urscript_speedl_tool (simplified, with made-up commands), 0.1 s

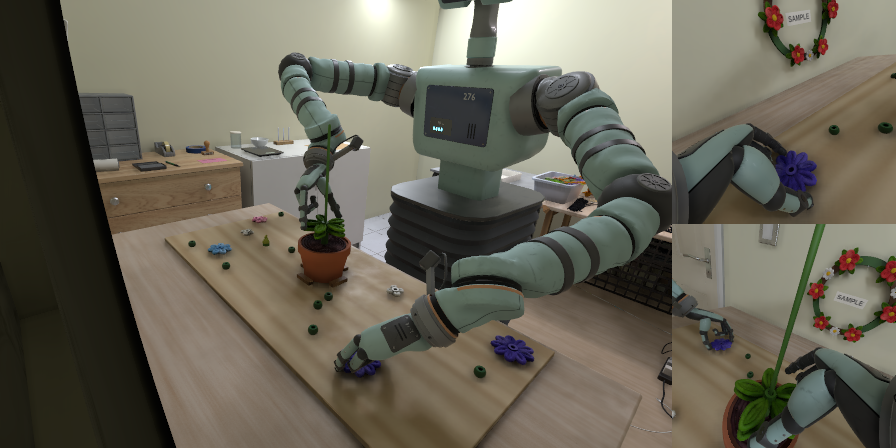R -16 259 663, 35 87 -35, -71 0 -71, 57, tips 12 -8 104, 12 85 105, 5 37 55. L 54 366 403, -24 87 44, 87 0 49, 36, tips 14 -6 105, 13 -72 106, 5 -37 59. Camera 1207, 2 37 93, 100 -5 0

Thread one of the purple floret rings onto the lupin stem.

right: speedl(in_tool([-0.132, 0.001, -0.094, 0.00, 0.00, 0.00]), a=5)
right: rq_move(61)
right: set_thumb([0.000, 0.000, 0.000])
right: set_index([0.000, 0.000, 0.000])
right: set_middle([0.000, -0.007, 0.024])
left: speedl(in_tool([0.041, 0.008, -0.068, 0.00, 0.00, 0.00]), a=5)
left: rq_move(193)
left: set_thumb([0.000, 0.000, 0.000])
left: set_index([0.000, 0.000, 0.000])
left: set_middle([0.000, 0.000, 0.000])
